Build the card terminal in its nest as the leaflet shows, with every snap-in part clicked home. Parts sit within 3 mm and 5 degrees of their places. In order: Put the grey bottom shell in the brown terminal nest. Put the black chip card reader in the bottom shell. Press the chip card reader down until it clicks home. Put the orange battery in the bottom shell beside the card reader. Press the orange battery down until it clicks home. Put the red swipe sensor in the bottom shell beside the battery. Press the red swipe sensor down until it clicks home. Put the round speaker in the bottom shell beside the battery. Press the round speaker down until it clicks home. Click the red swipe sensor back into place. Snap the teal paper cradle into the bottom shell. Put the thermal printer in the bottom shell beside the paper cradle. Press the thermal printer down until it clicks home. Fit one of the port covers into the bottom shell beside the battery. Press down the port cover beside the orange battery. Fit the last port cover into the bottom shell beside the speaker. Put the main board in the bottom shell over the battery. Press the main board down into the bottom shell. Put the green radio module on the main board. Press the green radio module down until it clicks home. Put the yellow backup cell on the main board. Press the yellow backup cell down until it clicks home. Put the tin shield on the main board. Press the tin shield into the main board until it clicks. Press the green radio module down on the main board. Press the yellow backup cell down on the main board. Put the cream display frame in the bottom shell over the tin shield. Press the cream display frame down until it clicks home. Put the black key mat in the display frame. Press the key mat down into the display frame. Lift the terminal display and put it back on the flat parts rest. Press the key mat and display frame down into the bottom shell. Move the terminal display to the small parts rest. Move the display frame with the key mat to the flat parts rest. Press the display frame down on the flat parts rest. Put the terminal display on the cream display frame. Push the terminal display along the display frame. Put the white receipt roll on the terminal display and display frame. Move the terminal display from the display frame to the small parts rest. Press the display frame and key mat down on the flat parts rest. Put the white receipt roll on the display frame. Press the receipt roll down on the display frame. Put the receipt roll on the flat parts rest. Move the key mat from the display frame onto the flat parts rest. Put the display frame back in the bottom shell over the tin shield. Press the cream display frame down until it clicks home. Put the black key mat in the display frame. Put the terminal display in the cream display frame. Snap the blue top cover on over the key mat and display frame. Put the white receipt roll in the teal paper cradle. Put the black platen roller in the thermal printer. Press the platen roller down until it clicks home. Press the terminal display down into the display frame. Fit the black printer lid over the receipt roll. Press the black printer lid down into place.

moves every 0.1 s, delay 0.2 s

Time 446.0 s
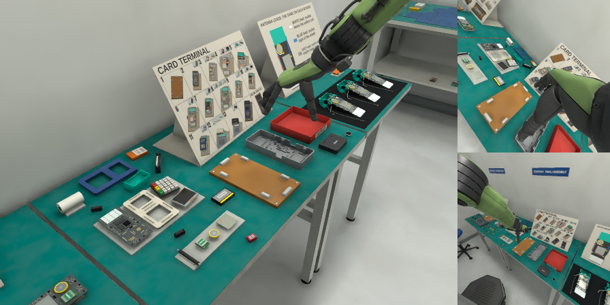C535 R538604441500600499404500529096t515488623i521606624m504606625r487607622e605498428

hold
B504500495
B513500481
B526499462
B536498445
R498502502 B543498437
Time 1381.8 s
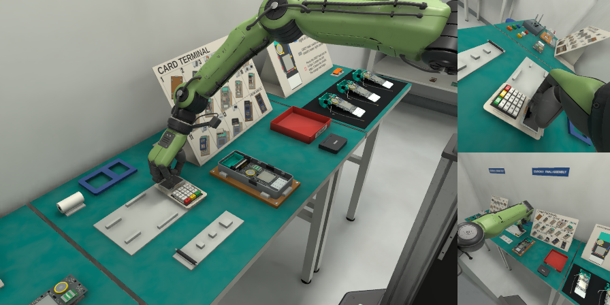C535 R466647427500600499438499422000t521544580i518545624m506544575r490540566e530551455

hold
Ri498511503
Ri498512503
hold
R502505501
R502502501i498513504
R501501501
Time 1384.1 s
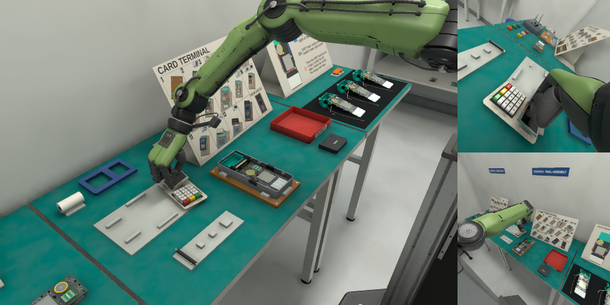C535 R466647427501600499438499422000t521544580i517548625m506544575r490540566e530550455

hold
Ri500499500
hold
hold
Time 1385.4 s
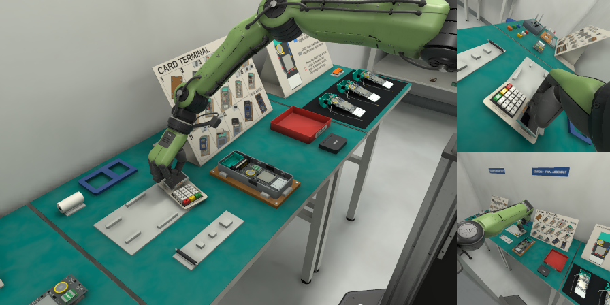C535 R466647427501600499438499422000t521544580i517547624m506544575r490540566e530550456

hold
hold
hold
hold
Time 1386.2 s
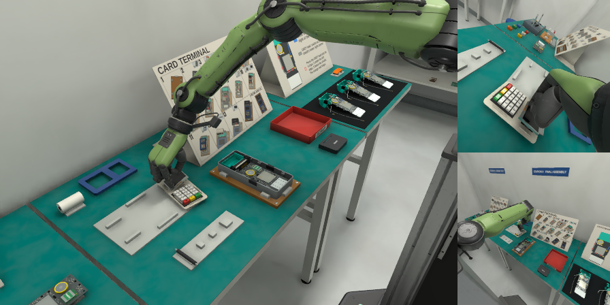C535 R466647427501600499438499422000t521544580i517548625m506544575r490540566e530550456

Ri500501500
hold
hold
hold
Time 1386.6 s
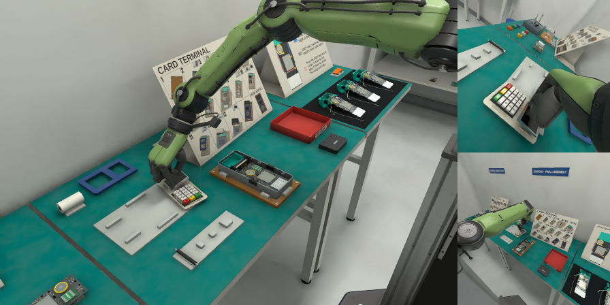C535 R466647427501600499438499422000t521544580i517547624m506544575r490540566e530550456

Ri499503501
hold
hold
Ri499503501
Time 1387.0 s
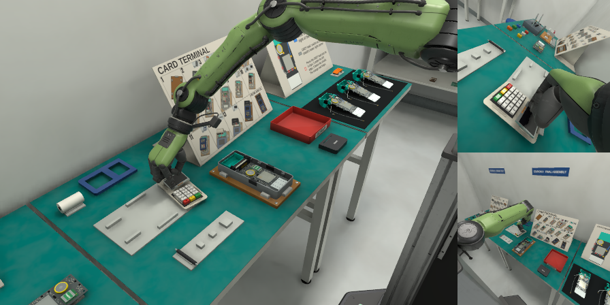C535 R466647427501600499438499422000t521544580i517546624m506544575r490540566e530550456

hold
hold
hold
R500499500
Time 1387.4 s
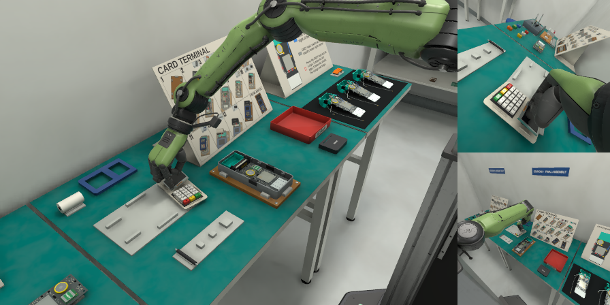C535 R466647427501600499438499422000t521544580i517549625m506544575r490540566e530550456

hold
hold
Ri500499500
hold
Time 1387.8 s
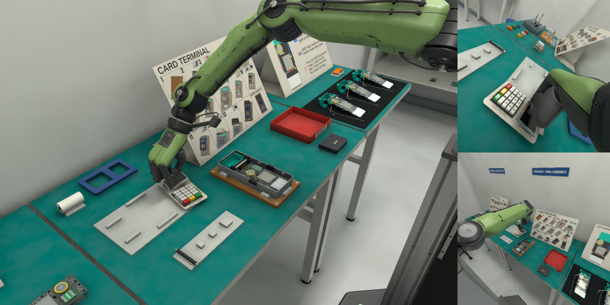C535 R466647427501600499438500422000t521544580i517549625m506544575r490540566e530550455

hold
R501500500
Ri500499500
hold
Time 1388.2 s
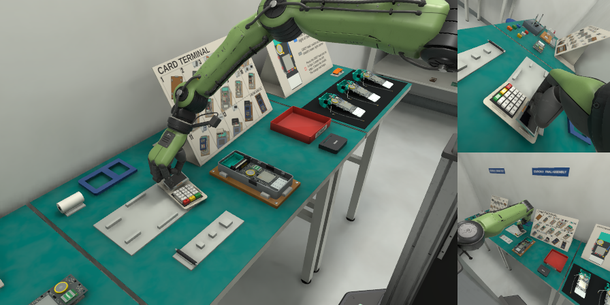C535 R466647427501600499438500422000t521544580i517549625m506544575r490540566e530550455

hold
Ri500499500
hold
hold
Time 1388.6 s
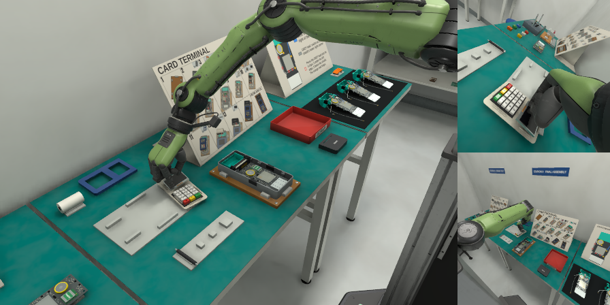C535 R466647427501600499438499422000t521544580i517548624m506544575r490540566e530550455

hold
hold
hold
R501499500
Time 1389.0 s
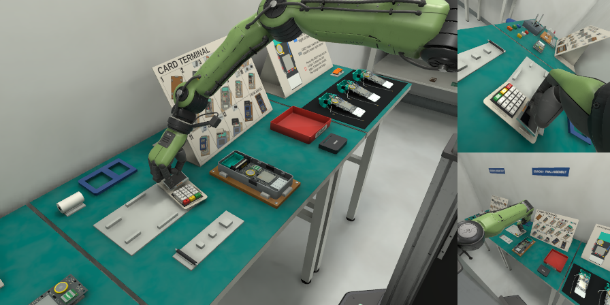C535 R466647427501600499438499422000t521544580i517548624m506544575r490540566e530550456

hold
hold
hold
hold
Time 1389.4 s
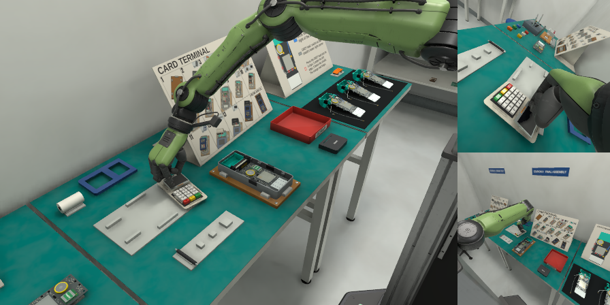C535 R466646427501600499438499422000t521544580i517547624m506544575r490540566e530549456

hold
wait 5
R500499500
hold
Ri500501500
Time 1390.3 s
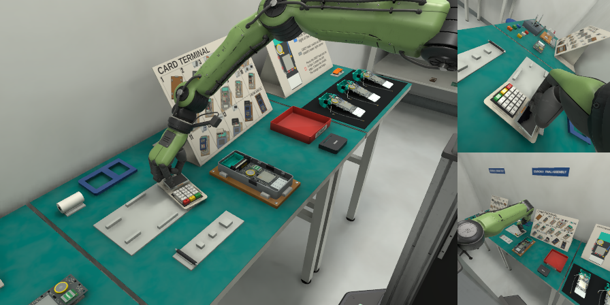C535 R466646427501600499438499422000t521544580i517547624m506544575r490540566e530549456

hold
hold
hold
hold
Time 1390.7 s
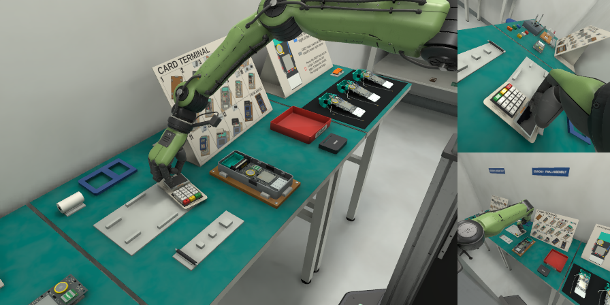C535 R466646427501600499438500422000t521544580i517548624m506544575r490540566e530549456

hold
hold
hold
R500498499
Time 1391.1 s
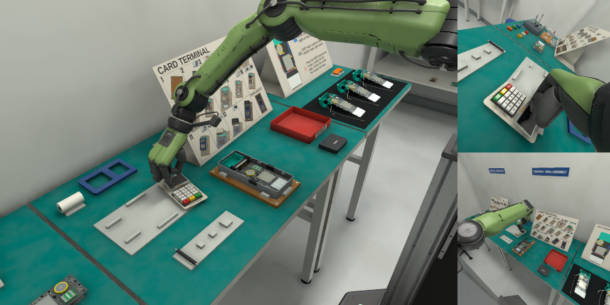C535 R466646427501600499438500422000t521544580i517548624m506544575r490540566e530549456

R500494499i499503501e500494500
R500488500i500500501e500488500
R501485500i500499500e500486500
R501489500
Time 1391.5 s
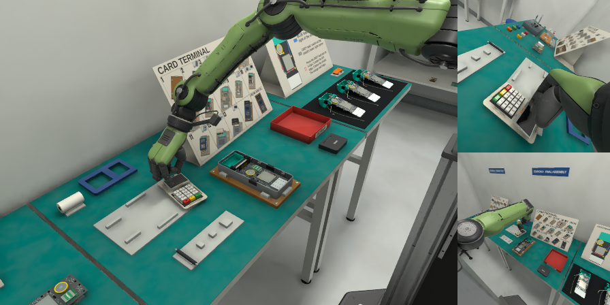C535 R466645427501600499438500422000t521544580i517550625m506544575r490540566e530548455

hold
hold
hold
hold
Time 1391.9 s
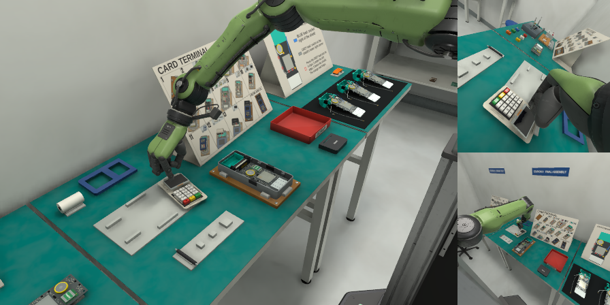C535 R466641427501600499438499422000t521544580i517548624m506544575r490540566e530544456

hold
R496494495
R492489490
R486482483
R483477479501499500500
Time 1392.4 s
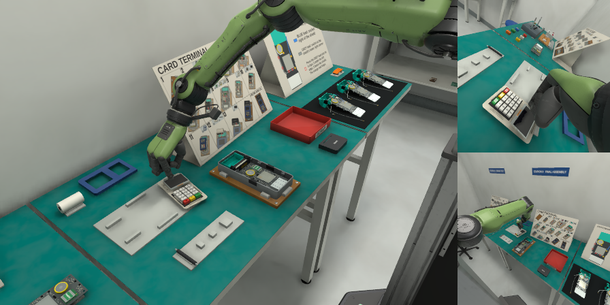C535 R466641427501600499438499422000t521544580i517548624m506544575r490540566e529544455

R485478480
R491485485
R496493492
hold
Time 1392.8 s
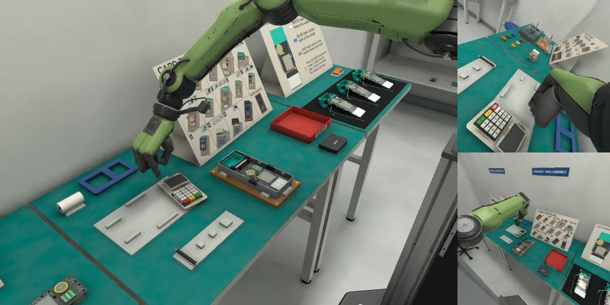C535 R460632419501600500438500421000t521544580i517548624m506544575r490540566e525538449

R500499500
hold
R500500500
R501504500e500505500
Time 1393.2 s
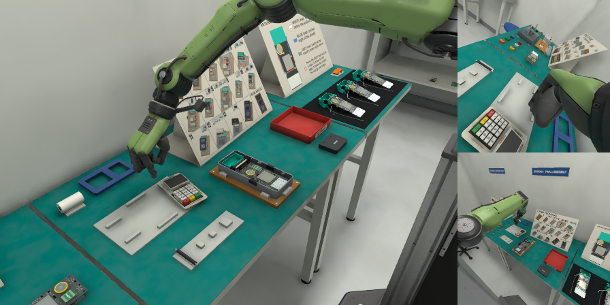C535 R459631417501600500438500421000t521544580i517548624m506544575r490540566e525537448

R501512500e500512500
R500521500e500519500
R499527500e500524500
R499528499e500524501
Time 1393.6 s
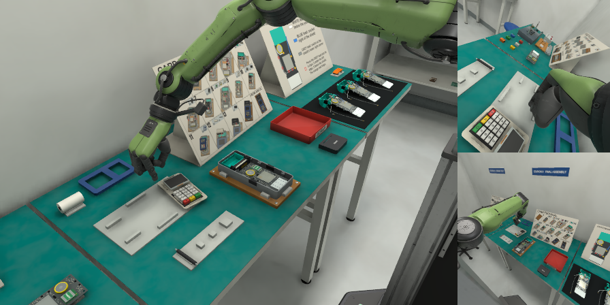C535 R459634417501600500438500421000t521544580i517548624m506544575r490540566e525539448

R499527499e500524501
R499525500e500523500
R499520500e500522500
R498512500e499516499
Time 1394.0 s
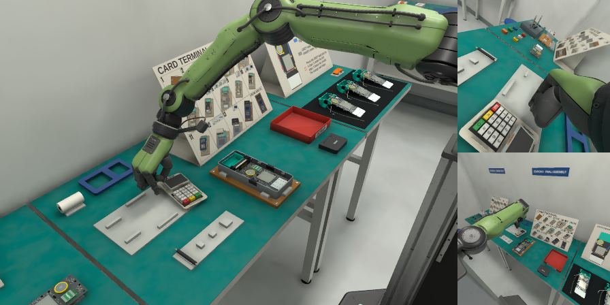C535 R459645417500600500438500422000t521544580i517548624m506544575r490540566e525549448

hold
hold
hold
hold
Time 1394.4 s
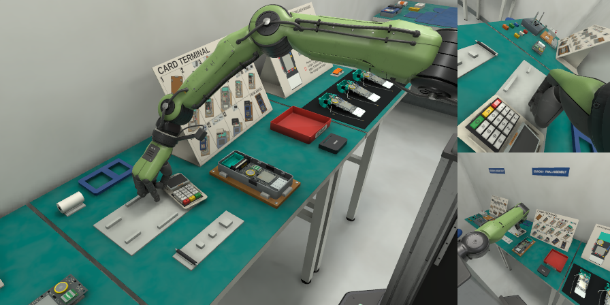C535 R458649417501600500438500421000t521544580i517548624m506544575r490540566e525556448

hold
hold
R501501500
R501502500
R500503500
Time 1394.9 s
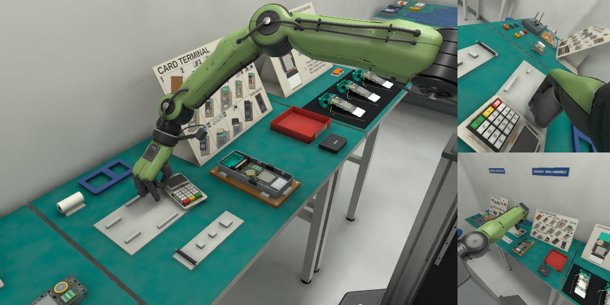C535 R458649417501600500438500421000t521544580i517548624m506544575r490540566e525556448

R500504500
R500504500e500505500
R500504500
R500505500
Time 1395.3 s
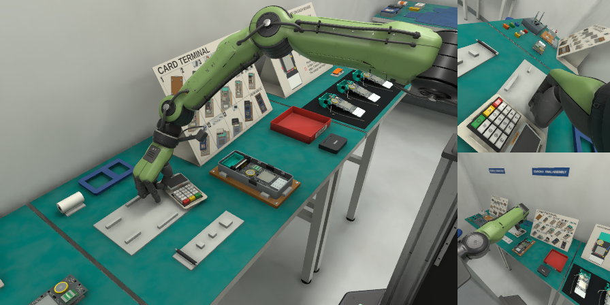C535 R459651417501600500438500421000t521544580i517548624m506544575r490540566e525557448

R501506500
R500501500
R500500501i499503501
Ri499503501
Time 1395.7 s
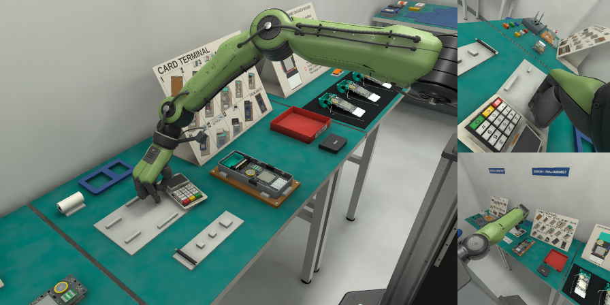C535 R458651417500600499438500421000t521544580i518546624m506544575r490540566e525558447

Ri499503501
hold
R500501500i500503501
hold
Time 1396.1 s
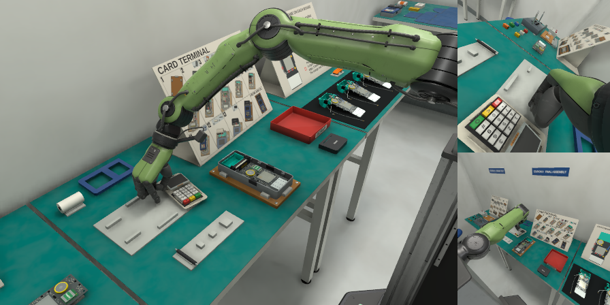C535 R458651417501600499438500421000t521544580i517547624m506544575r490540566e525558447

hold
Ri499503501
hold
Ri499504501
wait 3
Ri499505502
Ri499506502
hold
Ri499504501
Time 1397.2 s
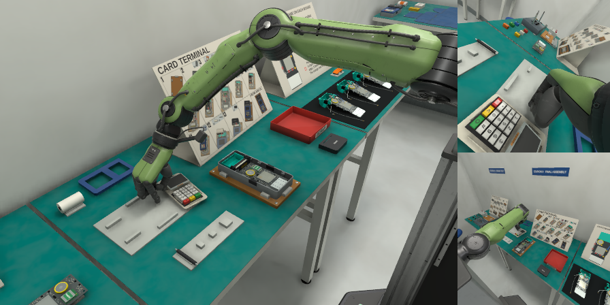C535 R458651417501600500438500421000t521544580i517547624m506544575r490540566e525558447

Ri499505501
Ri499504501
Ri499507502
R500497500i499504502e500496501
R500490500i498508502e500489501
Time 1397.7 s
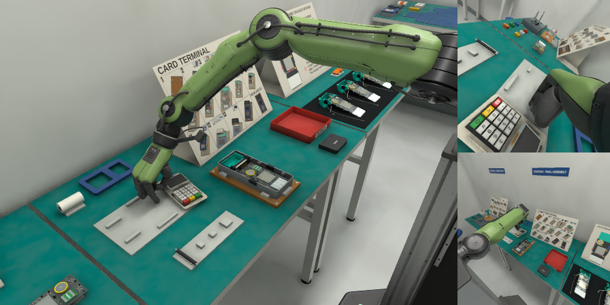C535 R458651417501600500438500421000t521544580i517548624m506544575r490540566e525558447

R500482500i500499500e500482500
R501478500i501496499e500479501
R501482500i501496499e500482501
R501491499i501497499
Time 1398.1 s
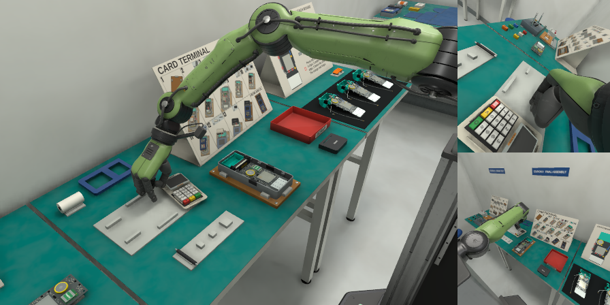C535 R458647417501600500438500421000t521544580i516554626m506544575r490540566e525554447

hold
hold
Ri500499500
hold
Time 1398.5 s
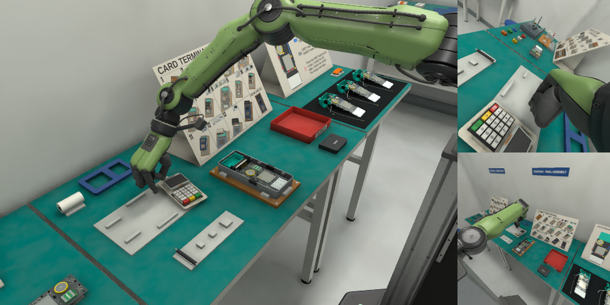C535 R458643417501600499438500421000t521544580i518549625m506544575r490540566e525549447

hold
hold
hold
hold
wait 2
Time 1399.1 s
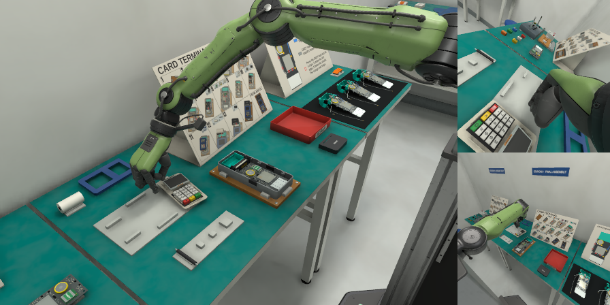C535 R458643417501600499438500421000t521544580i518548625m506544575r490540566e525549447

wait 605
R500495500e500495501
R500488500e500488501
R501483500e500483501
R501485500e500485501
R501492500
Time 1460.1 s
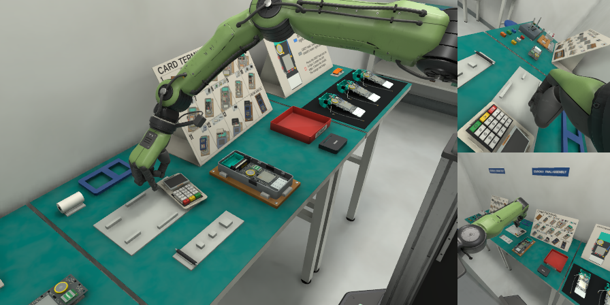C535 R458639417501600500438500421000t521544580i518548625m506544575r490540566e525547447

hold
hold
R500499500
hold
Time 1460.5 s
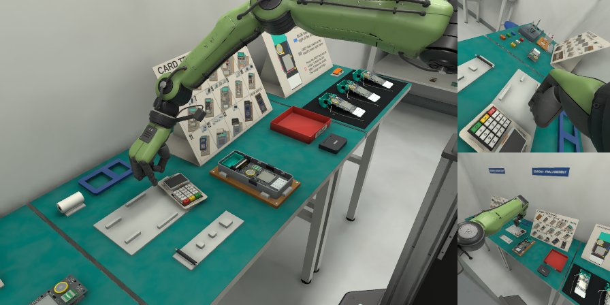C535 R458637417501600499438500421000t521544580i518548625m506544575r490540566e525543447

R501500499
R505505497
R509511495
R517517491
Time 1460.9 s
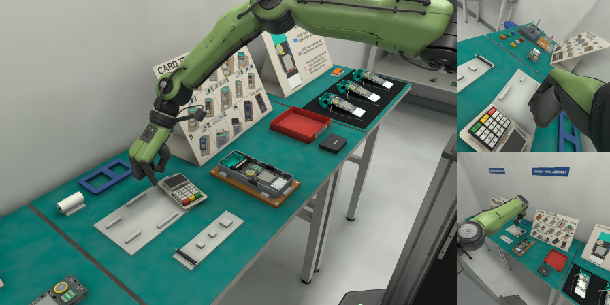C535 R458637417500600500438500421000t521544580i518548625m506544575r490540566e525543447

R522521487
R522519487
R518514490
R510507494
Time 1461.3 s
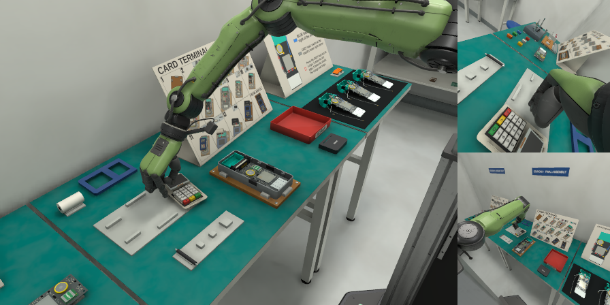C535 R466644413501600500438500421000t521544580i518548625m506544575r490540566e526545449

hold
hold
R500500500
hold
R500502500
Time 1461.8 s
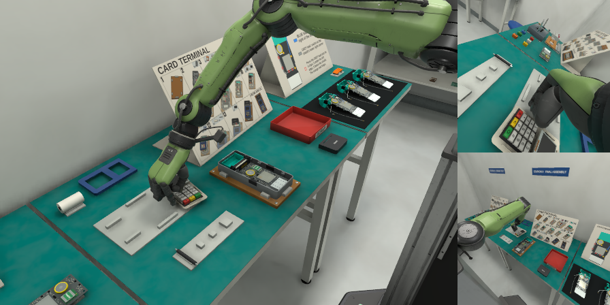C535 R469647411501600500438500421000t521544580i518548625m506544575r490540566e526546451

R500506500e500506500
R500507500
hold
hold
hold
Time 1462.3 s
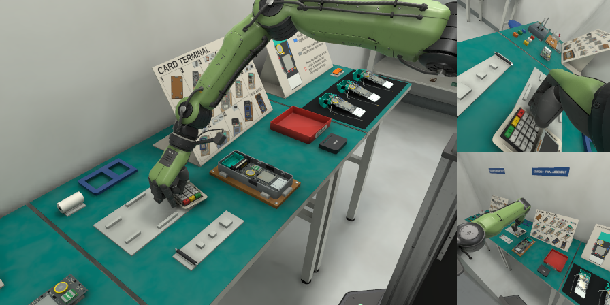C535 R469649411501600500438500421000t521544580i518548625m506544575r490540566e526548451

hold
hold
hold
R500503500
R500505500
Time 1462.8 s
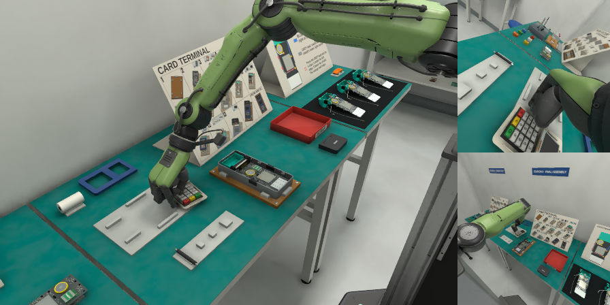C535 R469649411501600500438500421000t521544580i518548625m506544575r490540566e526548451

R500504500
hold
hold
R502500499500498500500
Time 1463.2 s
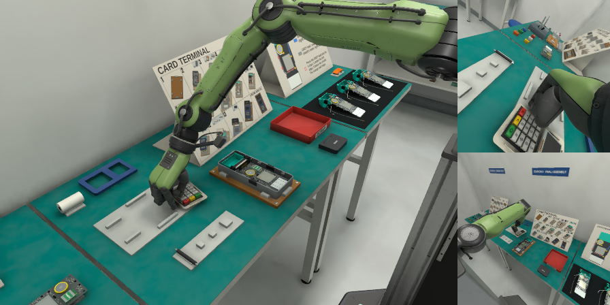C535 R469650411501600500438500421000t521544580i518548625m506544575r490540566e526549451

R504500498499497499500
R505500498499497498500
R505500498499497499500
R505500498499497499500
R505500499499497499500
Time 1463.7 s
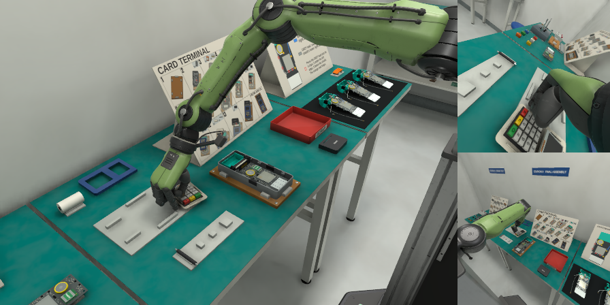C535 R471650411502600499441500419000t521544580i518548625m506544575r490540566e526549451

R504500501499497499500
R504500502499496499500
R503499502499496498500
R503499502
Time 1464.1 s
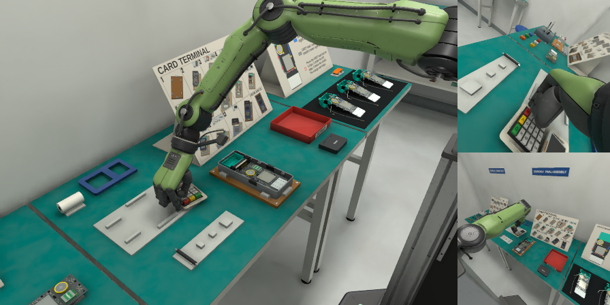C535 R472650410503600498444500417000t521544580i518548625m506544575r490540566e527550451

R502500501500499499500
hold
hold
Ri499499500
